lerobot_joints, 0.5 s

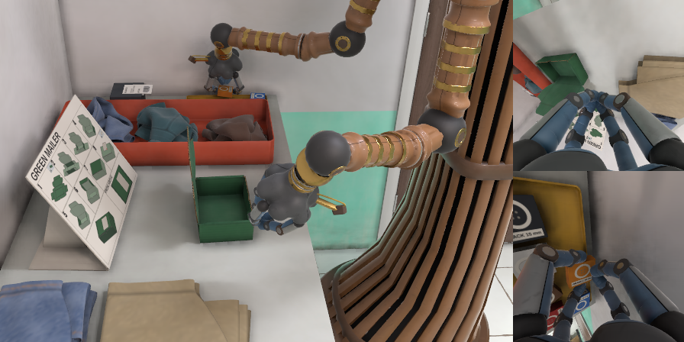R joints 17 11 9 77 -35 -76 116, 563 -630 71, -3 -57 -82, -73 -55 41, 27, tips 0 -44 177, 0 -8 168, -8 3 170, -53 2 180. L joints 14 -2 25 111 36 -105 -84, 517 397 198, 36 -42 -83, -45 70 -55, 0, tips 0 7 179, 11 -1 181, 3 -12 181, -7 -4 179. Torso joints 589. Base. Camera 628 1433 976, -8 -84 -53, -100 8 2
{"right_j1.pos": 17.3, "right_j2.pos": 11.3, "right_j3.pos": 9.4, "right_j4.pos": 77.5, "right_j5.pos": -34.7, "right_j6.pos": -75.6, "right_j7.pos": 115.6, "right_grip.pos": 14, "right_thumb_x.pos": 0.0, "right_thumb_y.pos": -43.6, "right_thumb_z.pos": 177.1, "right_index_x.pos": 0.3, "right_index_y.pos": -8.0, "right_index_z.pos": 168.4, "right_middle_x.pos": -7.5, "right_middle_y.pos": 3.4, "right_middle_z.pos": 169.9, "right_ring_x.pos": -52.9, "right_ring_y.pos": 1.9, "right_ring_z.pos": 179.7, "left_j1.pos": 14.3, "left_j2.pos": -1.9, "left_j3.pos": 24.9, "left_j4.pos": 110.8, "left_j5.pos": 36.2, "left_j6.pos": -104.9, "left_j7.pos": -84.0, "left_grip.pos": 0, "left_thumb_x.pos": 0.0, "left_thumb_y.pos": 6.5, "left_thumb_z.pos": 179.0, "left_index_x.pos": 10.6, "left_index_y.pos": -0.7, "left_index_z.pos": 181.1, "left_middle_x.pos": 3.4, "left_middle_y.pos": -12.2, "left_middle_z.pos": 181.0, "left_ring_x.pos": -7.0, "left_ring_y.pos": -4.4, "left_ring_z.pos": 178.9, "t1.pos": 588.5, "forward.pos": 0.0, "left.pos": 0.0, "turn_left.pos": 0.0}

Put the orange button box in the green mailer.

{"right_j1.pos": 14.1, "right_j2.pos": 6.1, "right_j3.pos": 8.1, "right_j4.pos": 99.9, "right_j5.pos": -28.3, "right_j6.pos": -88.4, "right_j7.pos": 104.6, "right_grip.pos": 7, "right_thumb_x.pos": 0.0, "right_thumb_y.pos": -41.1, "right_thumb_z.pos": 176.2, "right_index_x.pos": -10.1, "right_index_y.pos": -0.3, "right_index_z.pos": 161.0, "right_middle_x.pos": 0.5, "right_middle_y.pos": -9.1, "right_middle_z.pos": 161.1, "right_ring_x.pos": -49.2, "right_ring_y.pos": -0.7, "right_ring_z.pos": 179.0, "left_j1.pos": 14.3, "left_j2.pos": -1.9, "left_j3.pos": 24.9, "left_j4.pos": 110.8, "left_j5.pos": 36.1, "left_j6.pos": -104.9, "left_j7.pos": -84.0, "left_grip.pos": 0, "left_thumb_x.pos": 0.0, "left_thumb_y.pos": -20.1, "left_thumb_z.pos": 160.4, "left_index_x.pos": -30.9, "left_index_y.pos": 0.2, "left_index_z.pos": 148.6, "left_middle_x.pos": 0.4, "left_middle_y.pos": 29.3, "left_middle_z.pos": 149.5, "left_ring_x.pos": 29.5, "left_ring_y.pos": -0.4, "left_ring_z.pos": 150.4, "t1.pos": 588.4, "forward.pos": 0.2, "left.pos": -0.1, "turn_left.pos": 0.0}
